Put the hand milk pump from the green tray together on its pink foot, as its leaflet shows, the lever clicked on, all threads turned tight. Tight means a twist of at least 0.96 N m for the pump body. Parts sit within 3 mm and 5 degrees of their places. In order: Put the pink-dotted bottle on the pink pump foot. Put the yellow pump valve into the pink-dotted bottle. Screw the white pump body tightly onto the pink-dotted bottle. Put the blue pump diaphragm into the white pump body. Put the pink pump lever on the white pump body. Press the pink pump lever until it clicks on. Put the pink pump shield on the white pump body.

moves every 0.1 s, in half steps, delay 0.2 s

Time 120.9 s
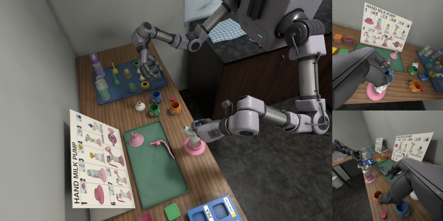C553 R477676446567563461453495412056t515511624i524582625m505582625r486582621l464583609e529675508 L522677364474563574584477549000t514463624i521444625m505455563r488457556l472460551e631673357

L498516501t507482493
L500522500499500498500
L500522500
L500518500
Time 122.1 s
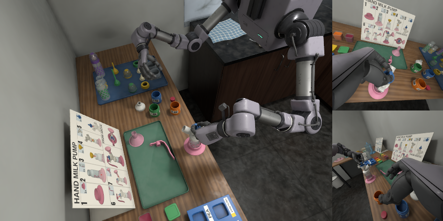C553 R477676446567563461453495412056t515511624i524582625m505582625r486582621l464583609e529675508 L521684365476565572583476550000t515464624i521443625m505455563r488457556l472460551e629678361

Lt501500500i500499500
Lt501501500i500499500
Lt501505500i501495500m500500501
Lt500510500i501491500m500501505r500502504l500501504
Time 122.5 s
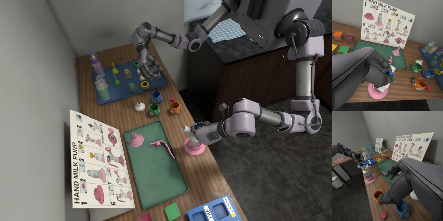C553 R477676446567563461453495412056t515511624i524582625m505582625r486582621l464583609e529675508 L522684365476565572583476550003t515466624i521441625m505455563r488457556l472460551e629678361

Lt500508500i501493500m500500506r500501505l501503505
Lt499504500m500500506r500501505l501502506
Li500499500m500500506r500501505l500501505
Lr500501505
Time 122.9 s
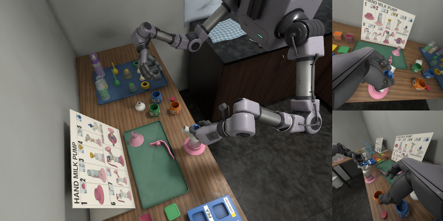C553 R477676446567563461453495412056t515511624i524582625m505582625r486582621l464583609e529675508 L522684365476565572583476550015t516475624i522433625m505456569r488458561l473462556e629678361

L503490490r500501504l500500502
L507474474m500500501
L513456459
L516442449
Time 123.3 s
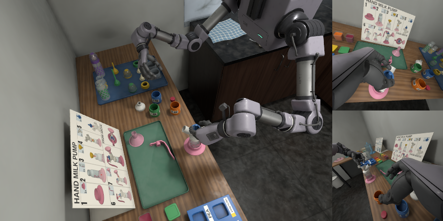C553 R477676446567563461453495412056t515511624i524582625m505582625r486582621l464583609e528675508 L522682362476565572583476550015t515475624i522433625m505456573r489460566l473462559e630674358

L515444455m500500501
L511456466
L506476482
L502490493
